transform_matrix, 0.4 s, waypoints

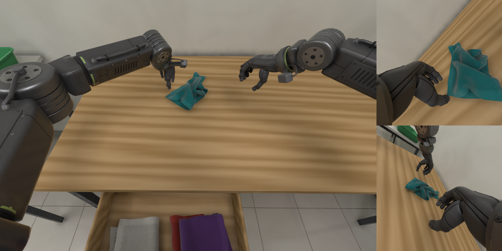R 572 -192 966, 13 11 -98, 76 63 18, 37, tips 13 15 104, 17 64 105, 3 64 105, -10 64 102, -23 66 92. L 672 69 886, -8 1 -100, -99 10 8, 36, tips 12 -15 104, 17 -64 106, 3 -64 105, -10 -65 102, -23 -66 92. Base. Head 0 52. Camera 130 -1 1317, 61 0 -79, 0 -100 0
right matrix: -0.642 0.756 0.132 0.572 0.767 0.631 0.115 -0.192 0.003 0.175 -0.985 0.966; gripper: 0.037; thumb: 0.013 0.015 0.104; index: 0.017 0.064 0.105; middle: 0.003 0.064 0.105; ring: -0.010 0.064 0.102; little: -0.023 0.066 0.092
left matrix: -0.101 -0.991 -0.084 0.672 -0.995 0.100 0.010 0.069 -0.002 0.085 -0.996 0.886; gripper: 0.036; thumb: 0.012 -0.015 0.104; index: 0.017 -0.064 0.106; middle: 0.003 -0.064 0.105; ring: -0.010 -0.065 0.102; little: -0.023 -0.066 0.092
base: 0.000 0.000 0.000
head: 0.001 0.909

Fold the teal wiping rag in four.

right matrix: -0.642 0.755 0.133 0.572 0.767 0.631 0.113 -0.192 0.002 0.175 -0.985 0.966; thumb: 0.013 0.014 0.104; index: 0.017 0.063 0.105; middle: 0.004 0.065 0.104; ring: -0.010 0.065 0.102
left matrix: 0.140 -0.990 -0.003 0.666 -0.990 -0.140 0.003 0.060 -0.003 0.003 -1.000 0.829; gripper: 0.040; thumb: 0.012 -0.013 0.104; index: 0.017 -0.066 0.106; middle: 0.003 -0.066 0.105; ring: -0.010 -0.067 0.102; little: -0.023 -0.068 0.092
head: 0.003 0.909
